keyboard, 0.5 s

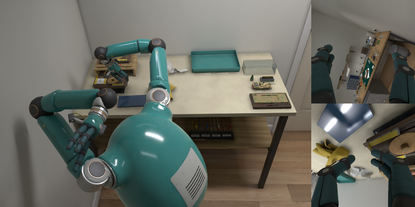R -264 1009 1336, 36 91 22, -79 17 58, 34, tips 0 -26 146, 12 25 147, -12 25 147. L -282 658 500, -30 13 -94, -25 95 21, 126, tips 0 75 145, 12 -74 147, -12 -74 147. Camera 1131, -5 68 74, 100 7 0

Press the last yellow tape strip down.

R> r14 s1 z3 thumb 0 -4 0 index 0 4 0 middle 0 5 0
